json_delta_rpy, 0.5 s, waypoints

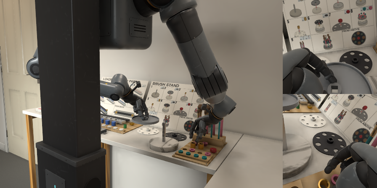R 478 -143 858, -31 22 -93, 67 74 -5, 22, tips 17 20 124, 26 72 125, 6 44 75, -13 40 67. L 391 97 937, 10 -42 -90, -94 -35 6, 10, tips 15 -27 123, 25 -62 125, 6 -45 64, -14 -43 57. Base. Camera -528 -605 1250, 77 61 -17, 62 -78 1

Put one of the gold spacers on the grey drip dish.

{"right": {"position": {"x": -0.1, "y": 0.1, "z": 0.2}, "thumb": {"thumb_x": 0.0, "thumb_y": 0.1, "thumb_z": 0.0}, "index": {"index_x": -0.1, "index_y": 0.2, "index_z": 0.0}, "middle": {"middle_x": 0.0, "middle_y": -0.2, "middle_z": -0.2}, "ring": {"ring_x": 0.0, "ring_y": 0.0, "ring_z": 0.2}}, "left": {"position": {"x": 1.2, "y": -15.5, "z": 23.4}, "rotation": {"roll": -0.1, "pitch": 0.0, "yaw": -0.1}, "grip": 0.00, "thumb": {"thumb_x": 2.9, "thumb_y": -11.1, "thumb_z": -2.7}, "index": {"index_x": -1.0, "index_y": 11.2, "index_z": -3.8}, "middle": {"middle_x": 0.0, "middle_y": -0.1, "middle_z": -0.8}, "ring": {"ring_x": 0.0, "ring_y": 0.1, "ring_z": -1.0}}}
